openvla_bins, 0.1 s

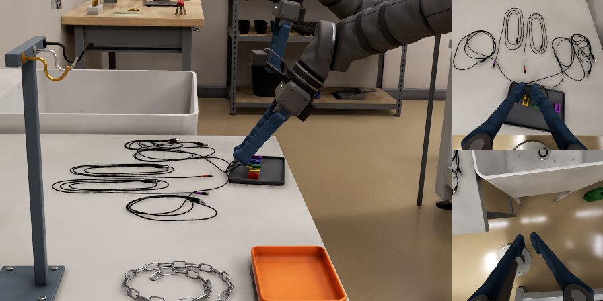R 114 -204 1657, -20 94 26, -11 -29 95, 15. L 32 5 1249, -61 75 25, 4 -29 96, 13. Camera 1231, 2 -96 -29

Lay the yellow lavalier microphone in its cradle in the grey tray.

128 128 128 128 128 128 31 128 131 129 128 125 133 27
